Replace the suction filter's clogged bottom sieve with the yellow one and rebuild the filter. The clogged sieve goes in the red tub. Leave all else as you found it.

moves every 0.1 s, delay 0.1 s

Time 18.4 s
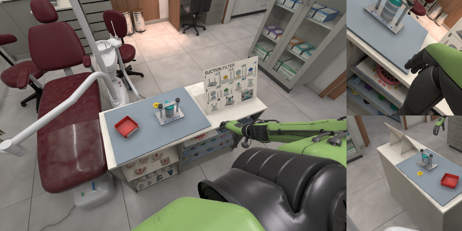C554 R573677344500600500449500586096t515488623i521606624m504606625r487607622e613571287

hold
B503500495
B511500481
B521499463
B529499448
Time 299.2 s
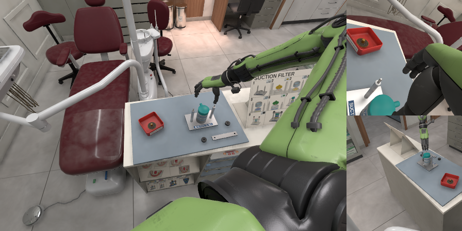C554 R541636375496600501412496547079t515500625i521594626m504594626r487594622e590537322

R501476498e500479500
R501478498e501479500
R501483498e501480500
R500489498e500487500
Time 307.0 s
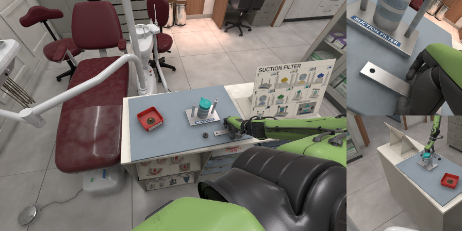C554 R573674350490600498479499598020t516522607i517572608m506544574r490540566e612572288

hold
R500501500t501505500i501495500
hold
hold
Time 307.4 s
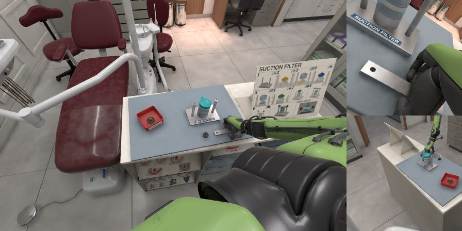C554 R573674350491600498479499598020t516523606i517571608m506544574r490540566e612571289

Ri500495500
hold
Rt500502500
Rt500503500i500501500
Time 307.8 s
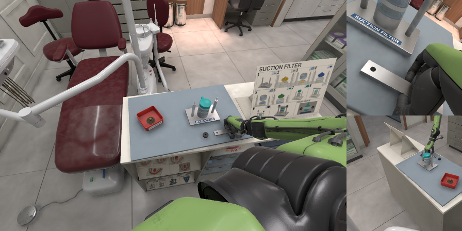C554 R573674350491600498479500598013t517527606i518565608m506543574r490540566e612571289

Rt500504500i500501500
Rt500505498i501494497r500500499
Rt502514494i503484492m500500497r500500497
Rt503521489i505478486
Rt502517492i504482490m500500497r500500497
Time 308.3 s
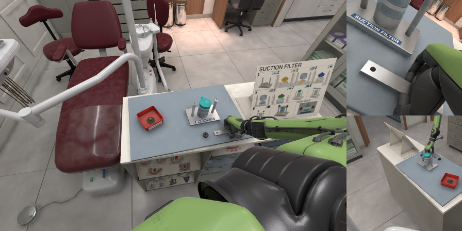C554 R573674350490600498479499598010t517529606i518564607m506544572r490541564e612572289

Rt501513495i502486494m500500497r500500497
Rt501510496i502488495m500500497
Ri502489495m500500497r500500497
R500500500t501506497i502492496m500500497r500500497
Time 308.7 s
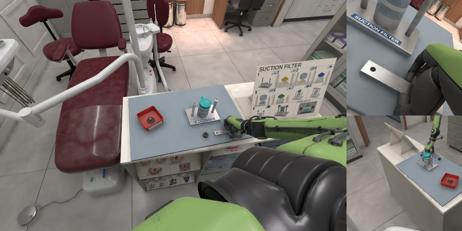C554 R573674350491600498479499598010t517529606i518564608m506544569r490541561e612571289

R500495500m500500497e500496499
R500487500t500504498i501494497m500500497r500501497e500488498
R499479500m500500497e500479501
R499474499m500501498e499473506
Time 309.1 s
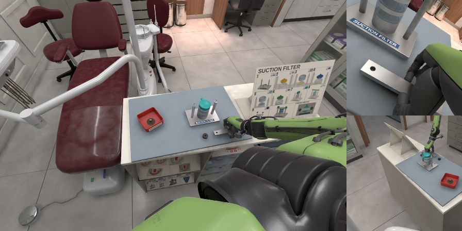C554 R573674350490600498479500598010t518529606i518564608m506544565r490541557e612573288

R500473499m500501498r499501499e499471507
R500475499e499474504
R501480499e501483496
R501488498e501492492
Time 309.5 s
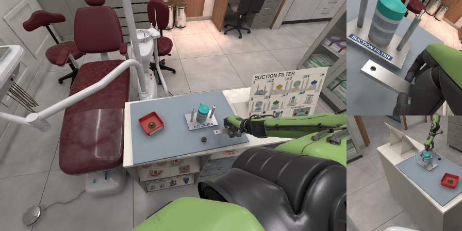C554 R573673350491600497479501598010t518529607i518564608m506545563r489542556e612571290

hold
hold
hold
hold
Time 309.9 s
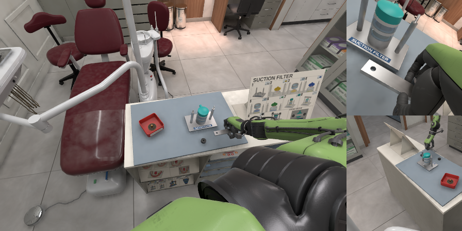C554 R573674350491600498479500598010t518529607i518564608m506545563r489542556e612572288

hold
R495489511
R489478522501500500500
R482472529
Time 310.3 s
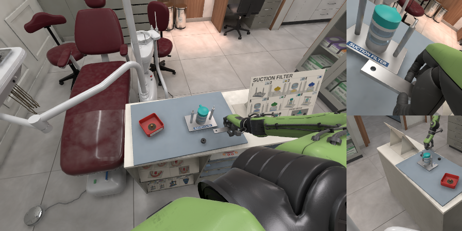C554 R571670355490600499479499598010t518529607i518564608m506545563r489542556e611567294

R477469531
R473468530
R469468527500499501500
R465469524
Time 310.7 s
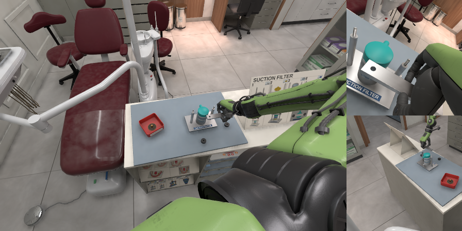C554 R559656368490599499478499598010t518529607i518564608m506545563r489542556e602551312

R463472521
R464477516500499500500
R469482511
R482489505
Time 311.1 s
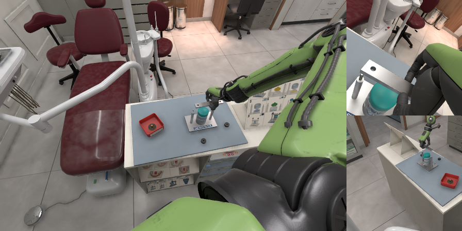C554 R546647375490599499477499597010t518529607i518564608m506545563r489542556e590540323

R495496501
R501499500
hold
hold
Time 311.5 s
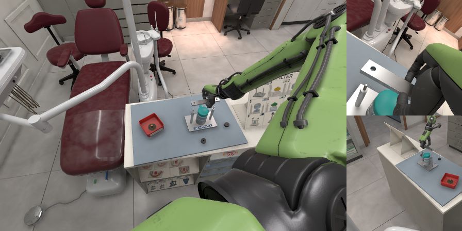C554 R543645376490599499477499597010t518529607i518564608m506545563r489542556e585537326

R500500500
R501500500500499500500
hold
hold
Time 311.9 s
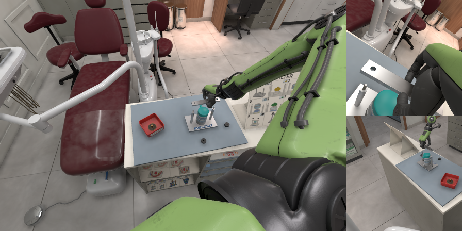C554 R543645376490599499476499597010t518529607i518564608m506545563r489542556e586537326

hold
hold
R499499499
R498499498
hold
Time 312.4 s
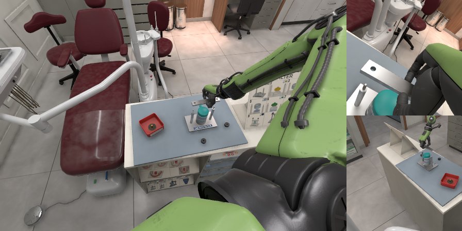C554 R543645376490599499476499597010t518529607i518564608m506545563r489542556e586537325

hold
hold
R500502500e501503499
R500509500e501510499
R500517500e500517500
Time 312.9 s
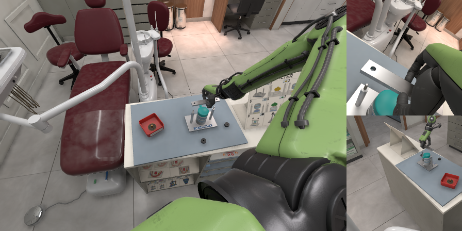C554 R543645375490599499476499597010t518529607i518564608m506545563r489542556e586537325

R499523500e497520502
R499524501e496521502
R499521501e501522500
R500514500e503518498
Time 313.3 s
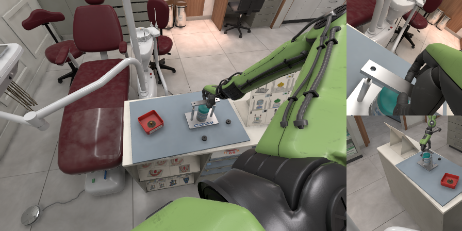C554 R543646375490599498476499597010t518529607i518564608m506545563r489542556e585537326

R500505499e502508499
Re501501499
hold
hold
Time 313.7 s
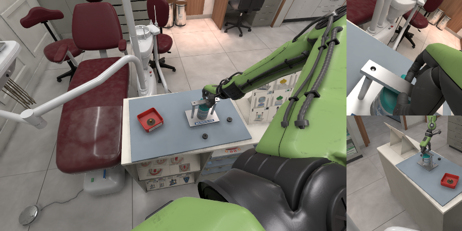C554 R543645375489599499476499597010t518529607i518564608m506545563r489542556e586537326

R500500500
R500501500
R500505500e501506499
R499510500e502512499
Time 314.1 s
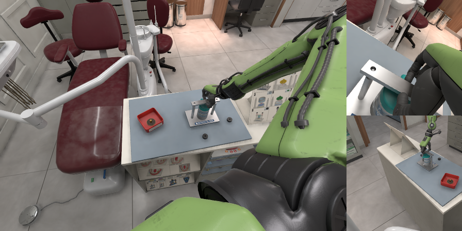C554 R543645375490599499476499597010t518529607i518564608m506545563r489542556e586538326

R499511500e501513499
R500506500e500507500
R500501500e500502500
hold
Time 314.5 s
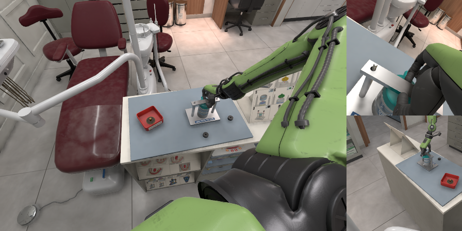C554 R543645375489599499476499597010t518529606i518564608m506545563r489542556e586537325

hold
hold
Rt499503499i501495498r500501500
Rt499501499i500498499
Rt500499500i500501500r500499500
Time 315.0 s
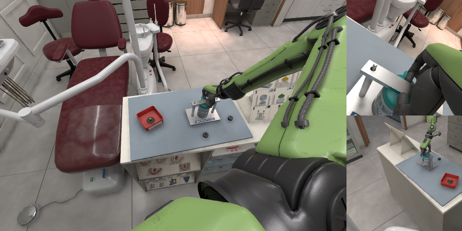C554 R543645375490599499476499597010t517529607i518564608m506545563r489543556e586537325

Rt500498500i500502500r500499500
Rt500496500i500503500
Rt500495500i500504500
Rt499495500i499505500m500499505r500499504
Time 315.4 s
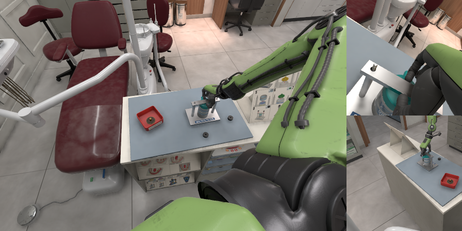C554 R543645375490599499476499597016t517525607i517567608m506545563r489542556e586537326

Rm500499506r501498506
Rm500500506r501498506
Rm500500506r500499506
Rm500500506r500500504
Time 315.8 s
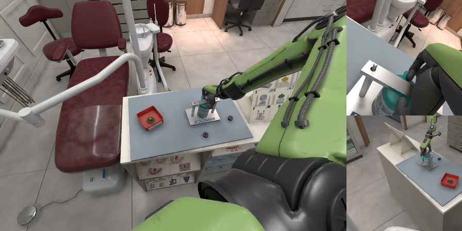C554 R543645375490599499476499597021t516522607i517571608m506544569r490540562e586537326

hold
hold
R500499500r500500501
R500493500e500493500
R500484500e500484500
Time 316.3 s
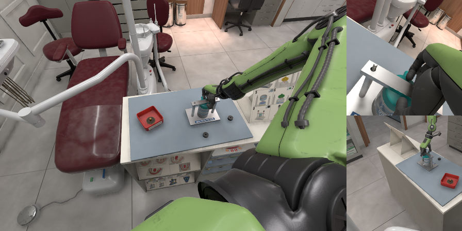C554 R543645375489599499476498597020t516522607i517571608m506544574r490540565e586537325

R500476499e503480498
R500473499e506479496
R500472499e505479497
R500474499e503479498
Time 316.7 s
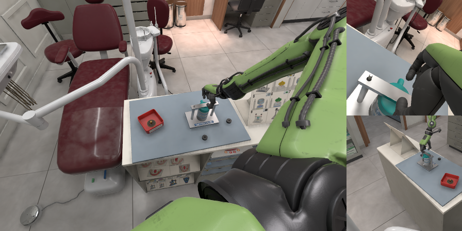C554 R543644376489599500476497597020t516522607i517571608m506544574r490540566e587537325

R500477499e500479500
R500482499e495477504
R500490499e495486503
R500497500
